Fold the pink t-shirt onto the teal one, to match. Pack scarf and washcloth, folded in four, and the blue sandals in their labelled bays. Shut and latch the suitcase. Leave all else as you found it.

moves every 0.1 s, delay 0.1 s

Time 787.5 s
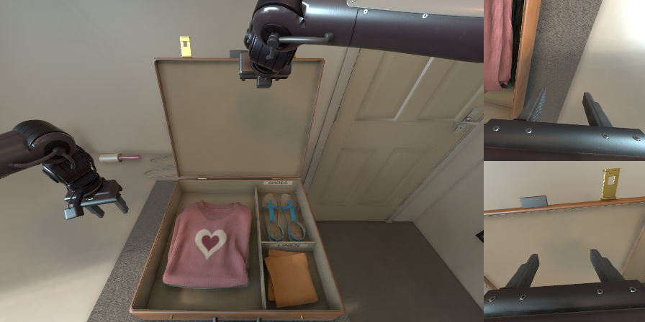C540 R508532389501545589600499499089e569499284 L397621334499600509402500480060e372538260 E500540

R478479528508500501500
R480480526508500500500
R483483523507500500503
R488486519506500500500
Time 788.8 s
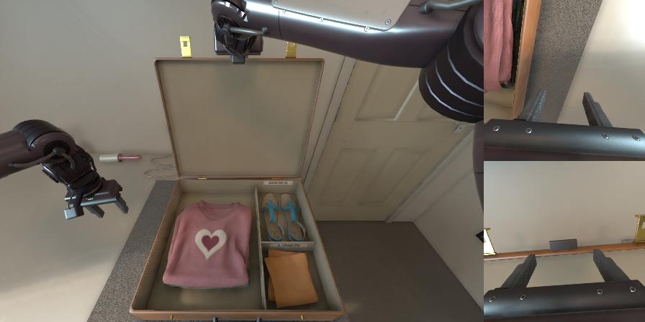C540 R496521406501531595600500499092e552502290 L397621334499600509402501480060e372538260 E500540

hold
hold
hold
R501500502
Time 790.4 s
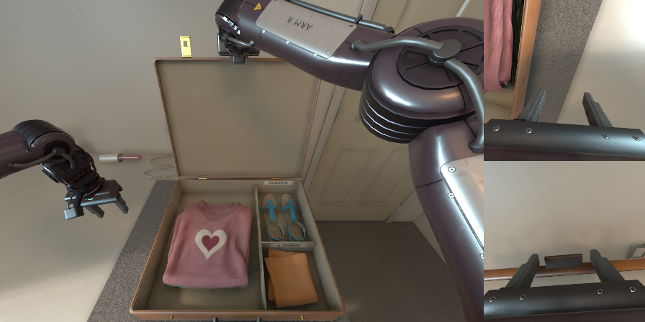C540 R496524421501531595600500499083e541512295 L397621334499600509402500480060e372538260 E500540

R502500499501500500497
hold
R502499497
hold
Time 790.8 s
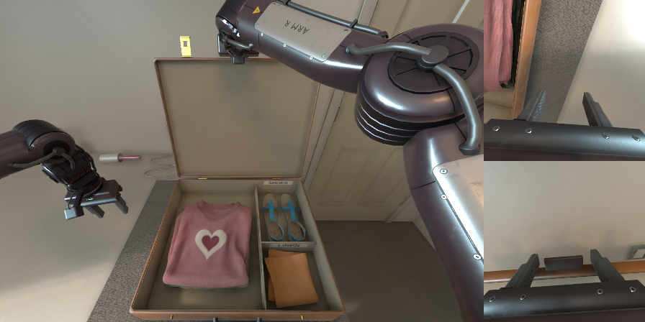C540 R496525422501531595600500499080e541512296 L397620334499600509402501480060e372538260 E500540

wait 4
R503500498
hold
hold
hold
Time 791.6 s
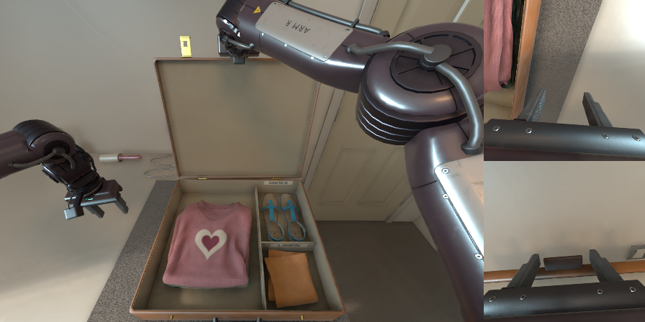C540 R496525422501531595600500499080e541512296 L397621334499600509402500480060e372538260 E500540

R501501499500500500497
R501502500500500500493
R500503501
R500503501
R501502500
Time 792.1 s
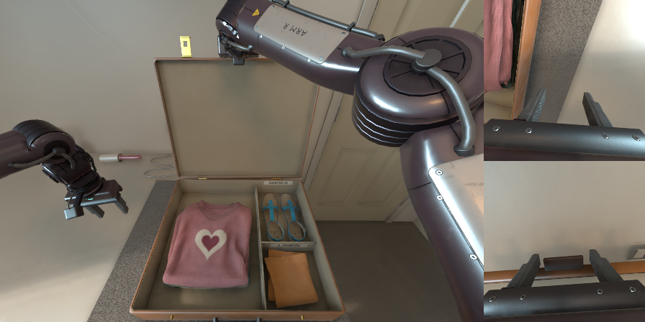C540 R496526423501531595600500499080e540514296 L397621334499600509402501480060e372538260 E500540

R502500498
hold
hold
R502499497500500500494
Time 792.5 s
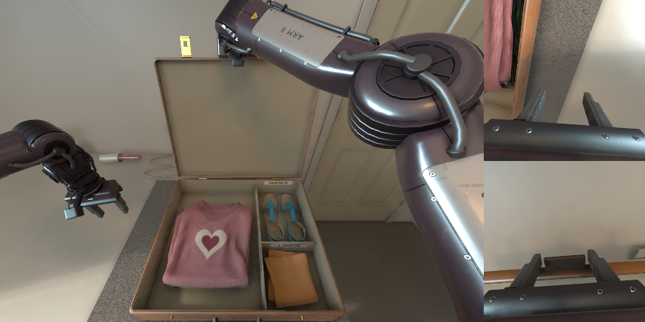C540 R495526423501531595600500499073e540514296 L397621334499600509402500480060e372538260 E500540

R502499498
hold
hold
hold
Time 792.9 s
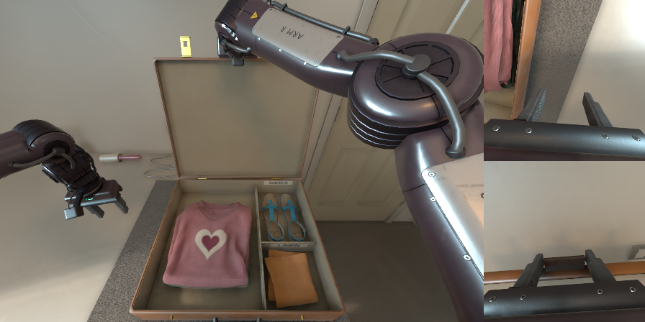C540 R495526423501531595600500499067e539514296 L397621334499600509402501480060e372538260 E500540

R502500497500500501494
hold
R502499497500500500500
hold
R502499498500500500494
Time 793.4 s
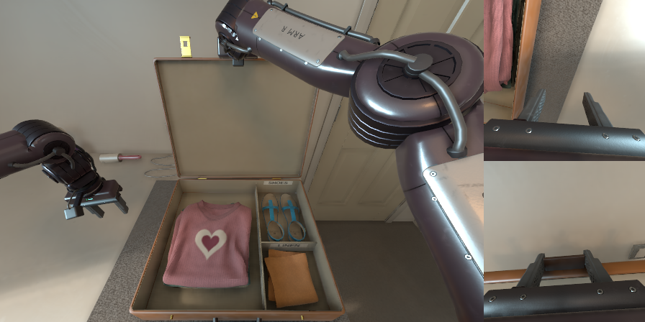C540 R495526423501531595600500499061e540514296 L397621334499600509402500480060e372538260 E500540

hold
R502500498500500500493
hold
R502500498500500500490
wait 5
R502499493499500500500
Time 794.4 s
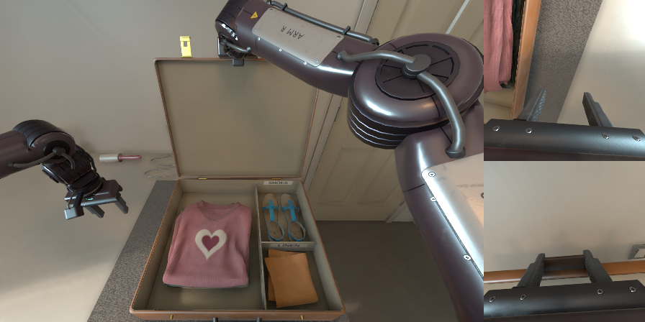C540 R496526423501531595600500499060e539514296 L397621334499600509402501480060e372538260 E500540

R502498487497500500500
R502497480495500500500
R502496475493500500500
R502496474492500500500
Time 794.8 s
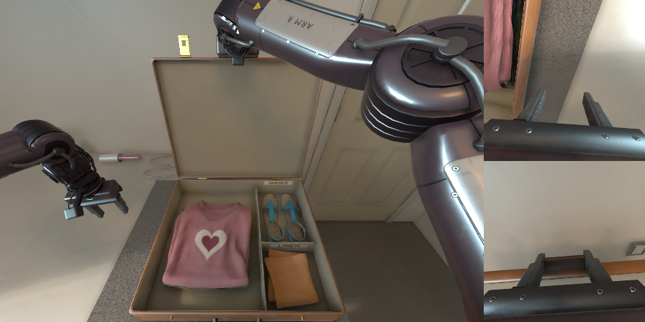C540 R495525417501535594600500499060e544509294 L397621333499600509402500480060e372538259 E500540

R502496475492500500500e499491493
R502497475491500500500e497490493
R502498474491500500500e498492494
R502498473490500500500
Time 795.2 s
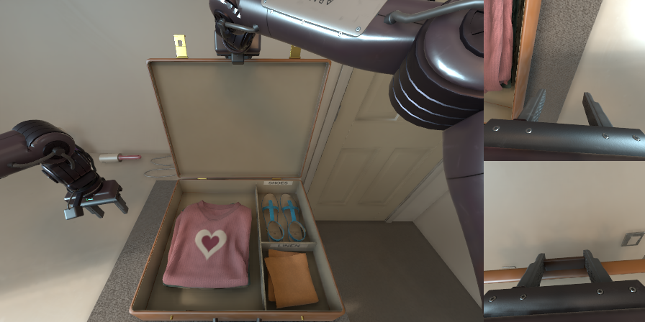C540 R495524406501543590600500499060e547504290 L397621333499600509402500480060e372538259 E500540

R502499474489500500500
R502500475490500500500
R502501475490500500500
R502501474490500500500
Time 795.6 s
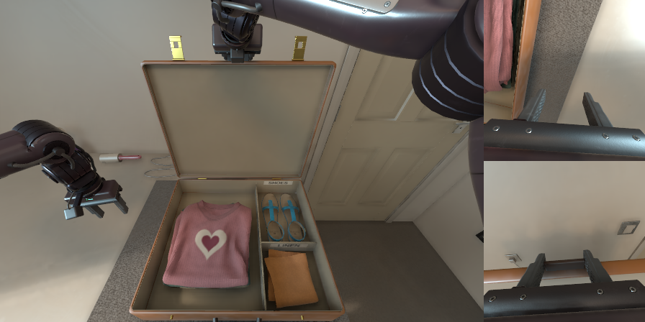C540 R495524397501552586600500499060e549500288 L397621334499600509402501480060e372538260 E500540

R502502475490500500500
R502502475491500500500
R502503474490500500500
R502504475491500500500
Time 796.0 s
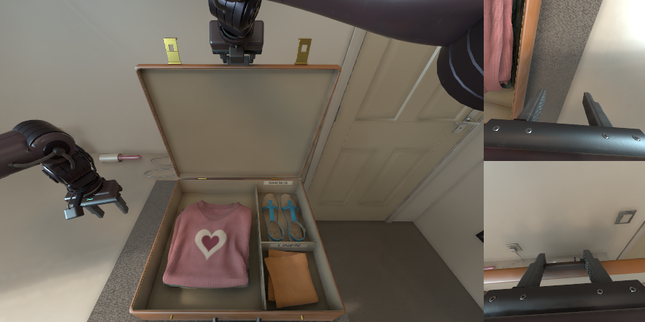C540 R495524388501556583600500499060e552498285 L397621334499600509402501480060e372538260 E500540

R502504475491500500500e497494493
R502504475492500500500e498490489
R502505475491500500500e496490489
R502505476490500500500e494491489
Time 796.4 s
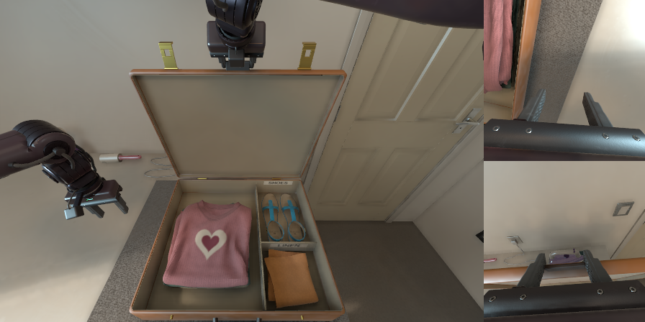C540 R495525379501558582600500499060e555493280 L397621334499600509402501480060e372538260 E500540

R502506477488500500500e492493490
R502506480e491495493
R503504487491500500500e493497496
R503503494
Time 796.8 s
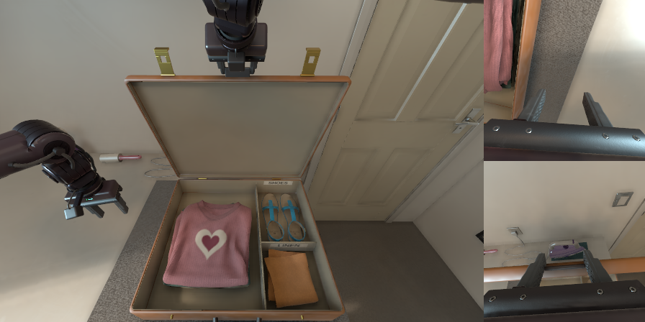C540 R495526372501565576600500499060e555489277 L397620334499600509402501480060e372538261 E500540

hold
hold
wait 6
R502502499
R502503493497500500500
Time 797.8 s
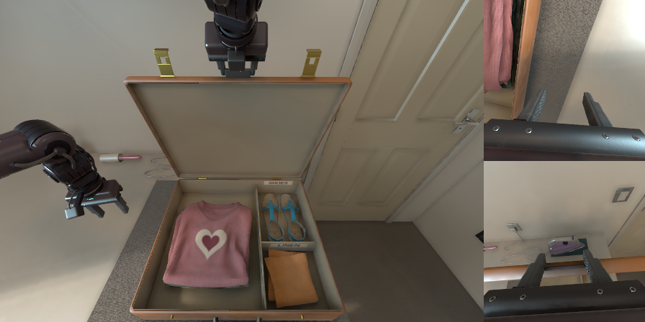C540 R495526372501566575600500499060e555489276 L397621334499600509402501480060e372538260 E500540

R503504485495500500500
R503506477493500500500
R503507473493500500500e503495492
R503508472e502493488
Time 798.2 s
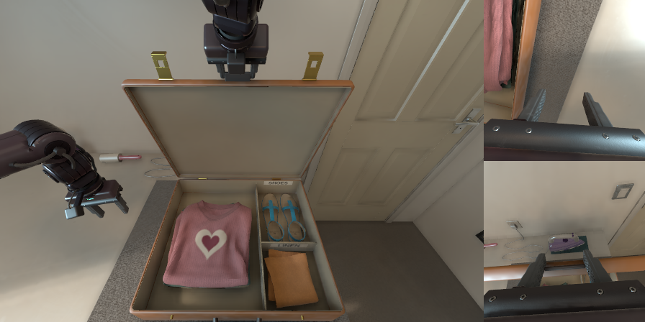C540 R495528365501569573600500499060e557487273 L397621334499600509402501480060e372538260 E500540

R503508473496500500500e504494490
R503509474e506497494
R503508474
R503509474
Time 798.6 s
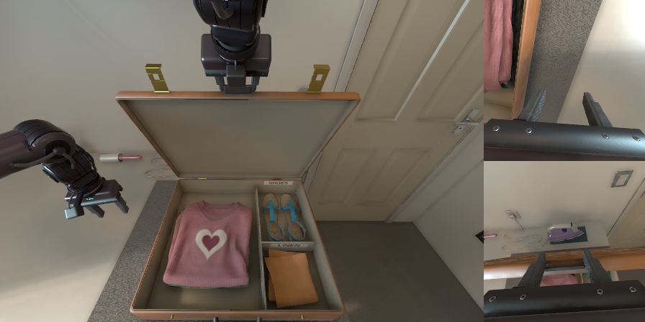C540 R495532354501570571600500499060e561485269 L397621334499600509402501480060e372538260 E500540

R503509474
R503510474
R503510475
R503510475
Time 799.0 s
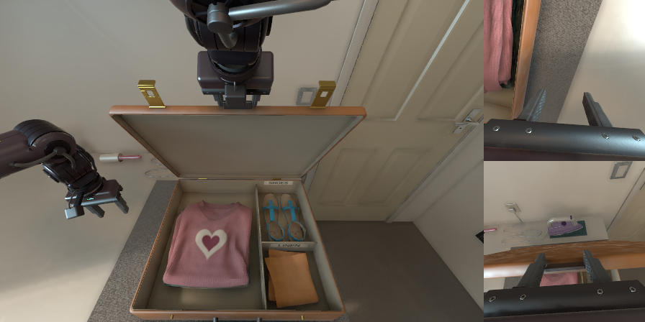C540 R495536343501571571600500499060e564484267 L397621334499600509402501480060e372538260 E500540

R503510475
R503510475e502498495
R503510475e501495489
R503510476e499494487 L502498498500500500500
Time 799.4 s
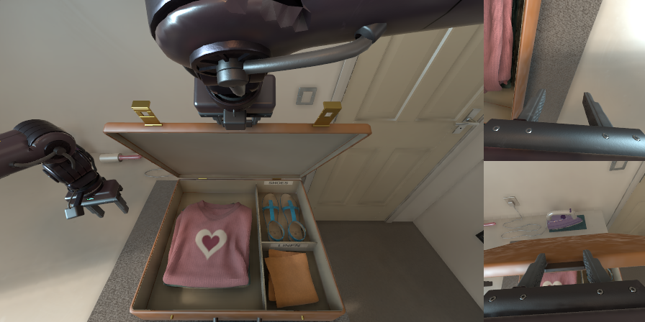C540 R495542333501571571600500499060e566483263 L397621334499600509402501480060e373538260 E500540

R503509479e499496491
R503506483e499498497
R503503487
R503500491
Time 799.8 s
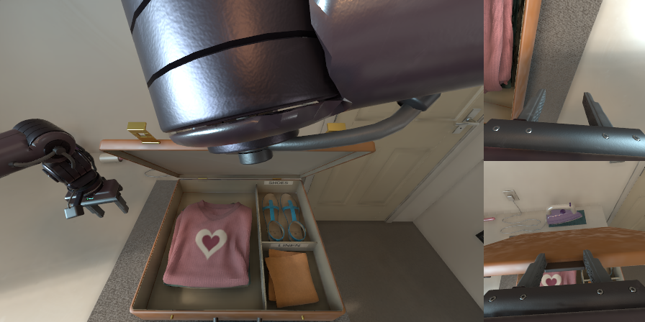C540 R495546326501571571600500499060e566482261 L398620334499600509402501480060e373538260 E500540

hold
hold
hold
L503493497502502498497
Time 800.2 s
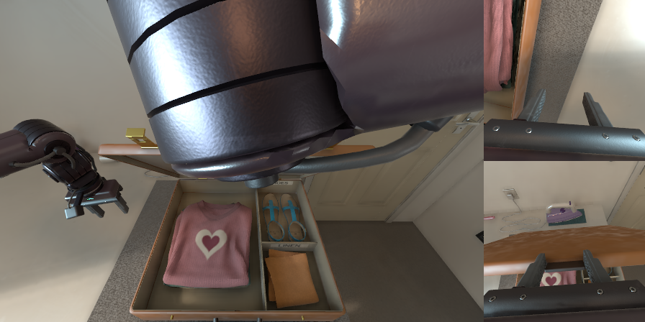C540 R495547325501571570600500499060e566482260 L398621334499600509402501480060e373538260 E500540

L505488496504503495493
L506483495506505492500
L507481495508506491500
L508480495508506490495
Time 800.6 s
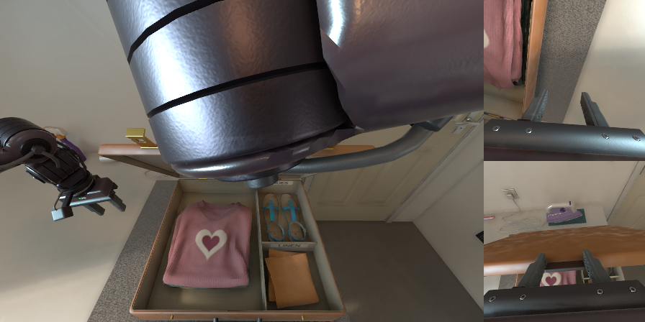C540 R495547325501571570600500499060e566482260 L400613332513598518402515489048e369542251 E500540

L509481495508507490500
L509482496508507490496
L509483496507507490493
L508483497507507490495
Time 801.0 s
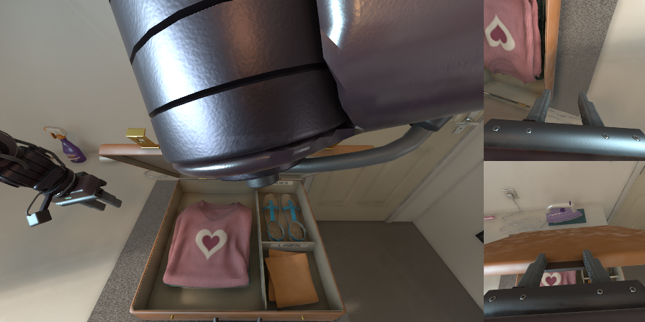C540 R495547325501571570600500499060e566482261 L403607331528593526404529500041e367548242 E500540

L508484497508506490494
L509485497508506490500
L509485498508507490495
L509486498508507490500
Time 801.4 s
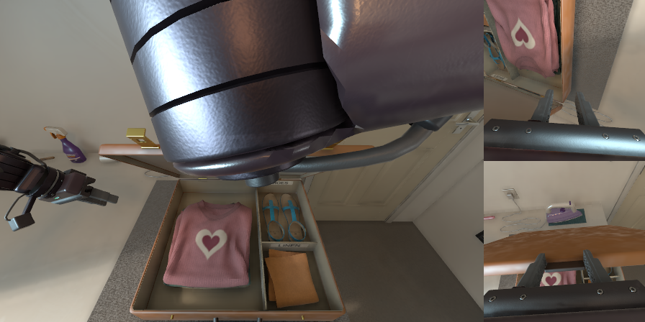C540 R495547325501571570600500499060e566482261 L406601331544584533410542514030e367552235 E500540

L508488498508506490495
L508488499508506490500
L509489499507507490496
L509490499507507490500
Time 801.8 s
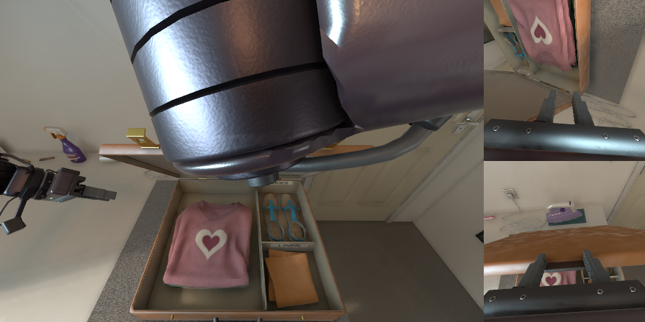C540 R495547325501571570600500499060e566482261 L409596331560572536420553528021e367556231 E500540

L509491499508506490495
L509492499508506490500e500506498
L509492499508507490496e500506501
L510492501508507490500e501500501
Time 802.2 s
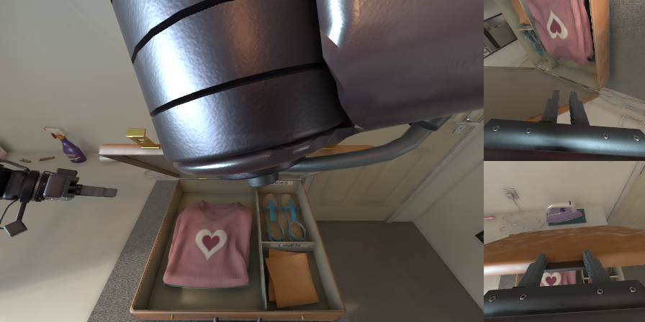C540 R495547325501571570600500499060e566482261 L412593332573557537432560542012e367559229 E500540

L510494501507506490496
L512496503506504493500
L516498506504503496497
L524499511
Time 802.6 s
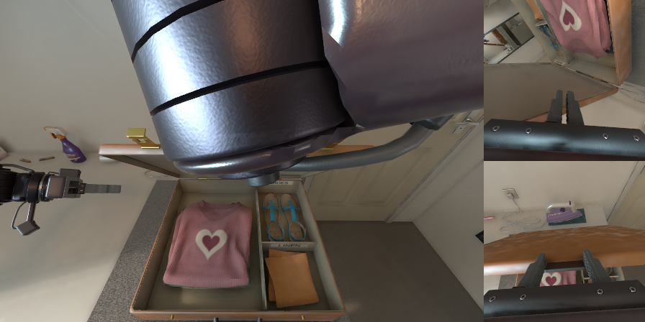C540 R495547325501571570600500499060e567482261 L417592334582545536442563552000e367557230 E500540

L529500515501500499500
L528501515
L523502512
L518503509
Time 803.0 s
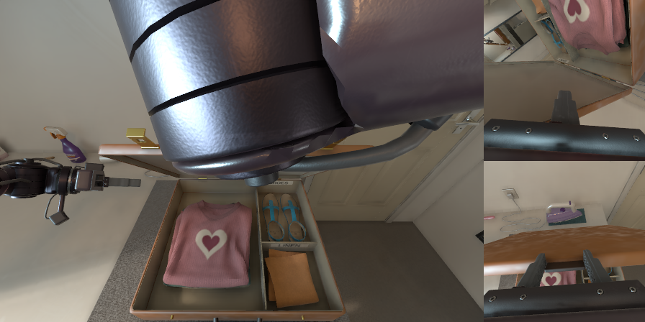C540 R495547325501571570600500499060e566482260 L428593341582544535443564552000e367553236 E500540

L513503506
L508501502
hold
hold
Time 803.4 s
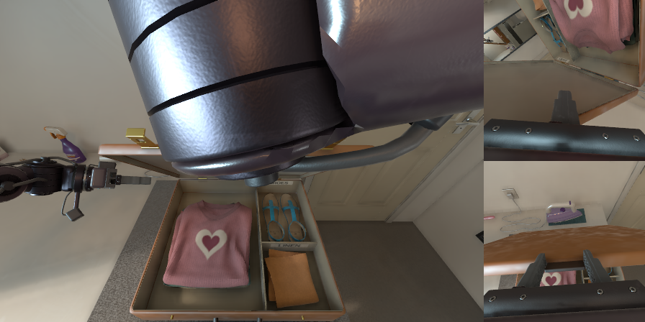C540 R495547325501571570600500499060e566482260 L431594343582544536443564552000e367551239 E500540

L501498498
hold
hold
L502498498
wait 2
L502498498
L502497499
L502496500
L502496500
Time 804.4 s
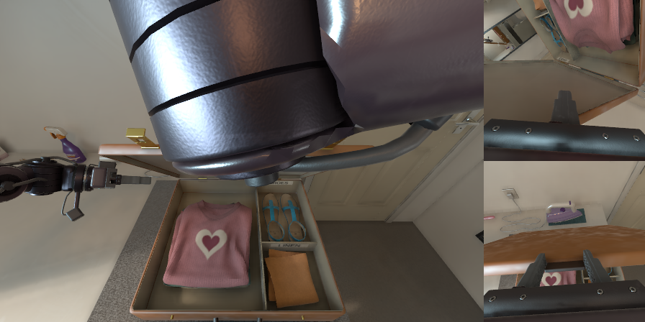C540 R495547325501571570600500499060e566482261 L431594344582544536443564552000e367551239 E500540

L502497500
L501497500
L501497500
L502497500
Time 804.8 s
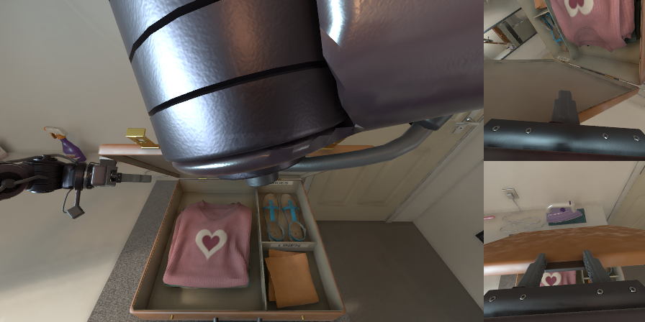C540 R495547325501571570600500499060e566482261 L431593345582544536443564552000e367550240 E500540

L502497500
L502496500
L502496500
L502497500
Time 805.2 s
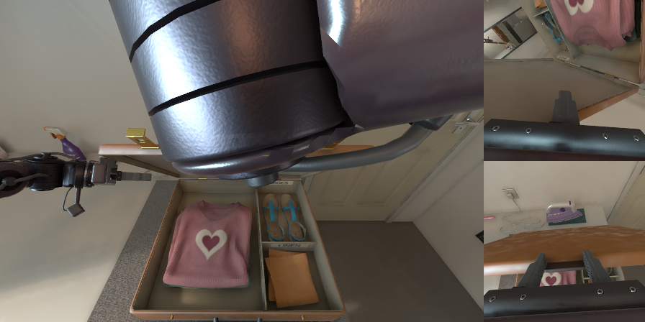C540 R495547325501571570600500499060e566482261 L431592345582544536443564552000e367549241 E500540

L502497500
L502496500
L501496500
L501497500
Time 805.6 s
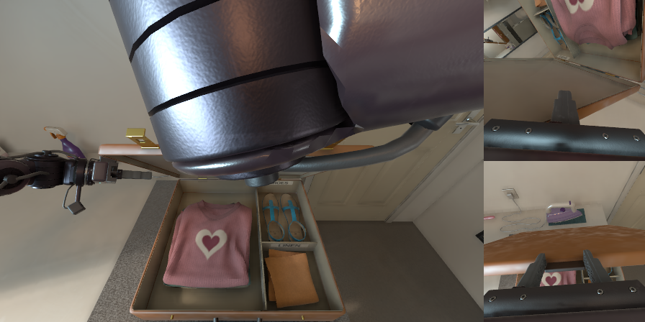C540 R495547325501571570600500499060e566482261 L431591346582544536443564552000e367549242 E500540

L502497500500501501500
L502497500
L502496501500500500500
hold
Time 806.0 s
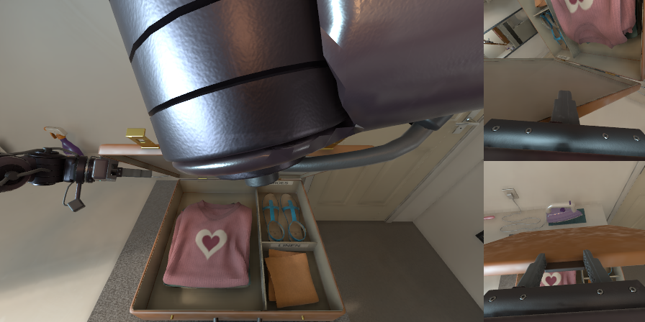C540 R495547325501571570600500499060e566482260 L431591347582545535443563552000e367548243 E500540

L501497500
hold
L502498498
hold
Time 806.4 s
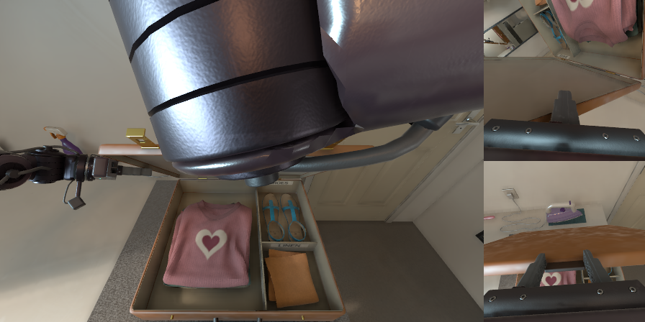C540 R495547325501571570600500499060e566482260 L431590348582545535443564552000e367548243 E500540

hold
hold
R502499498500500500500
hold
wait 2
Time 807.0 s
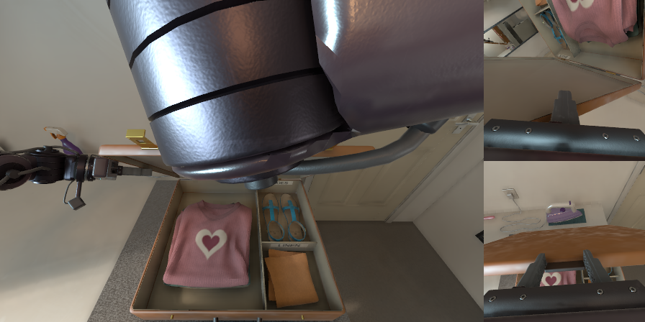C540 R495548325501571571600500499060e566482261 L431590348582545535443564552000e367548244 E500540

hold
R502500499500500500500
hold
hold
hold
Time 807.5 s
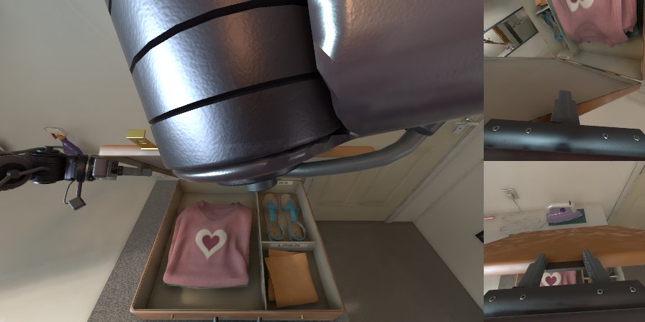C540 R495548325501571571600500499060e566482262 L431590348582545535443564552000e367548244 E500540

R502500499
hold
R502499499500500500500
hold
hold
R502499500500500500512
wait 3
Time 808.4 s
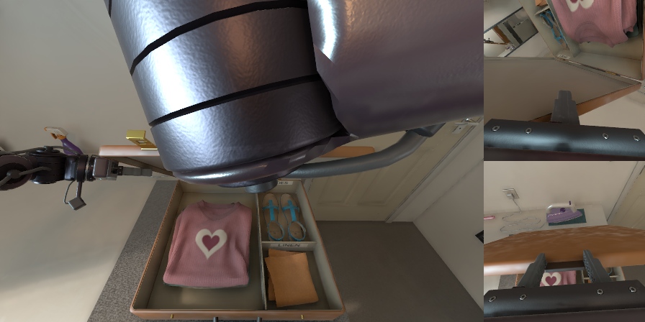C540 R495548325501571571600500499060e566482262 L431590348582545535443564552000e367548244 E500540

hold
hold
hold
hold
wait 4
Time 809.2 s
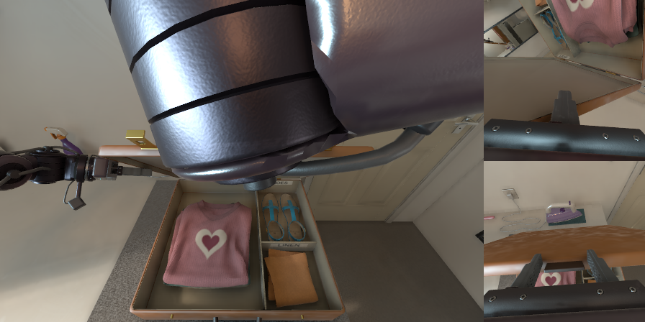C540 R495548325501571571600500499072e565482262 L431590348582545535443564552000e367548244 E500540

hold
R501500496499500500500
R502501493
R502502491499500500497
R501504492500500501497
R501503495500500501497
